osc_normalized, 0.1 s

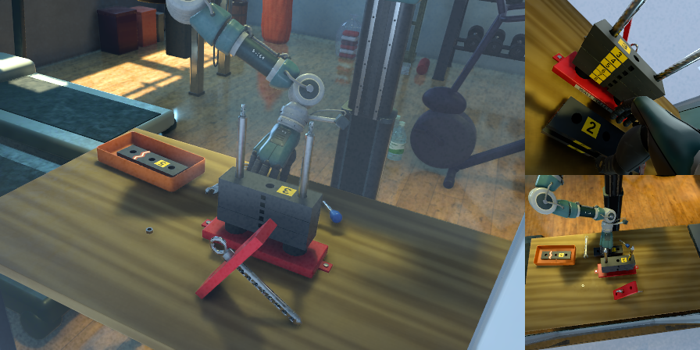R 355 -90 857, -1 -9 -100, 100 -8 -1, 67, tips 15 6 124, 21 87 126, 4 87 125, -12 88 121, -28 90 109. Base. Camera 1184 241 1395, -80 -35 -49, -44 90 7

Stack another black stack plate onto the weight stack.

[0.003, -0.004, -0.033, 0.000, 0.000, 0.000, -0.39, 0.000, 0.000, 0.000, 0.000, 0.000, 0.000, 0.000, 0.000, 0.000, 0.000, 0.000, 0.000, 0.000, 0.000, 0.000, 0.000, 0.000, 0.000]
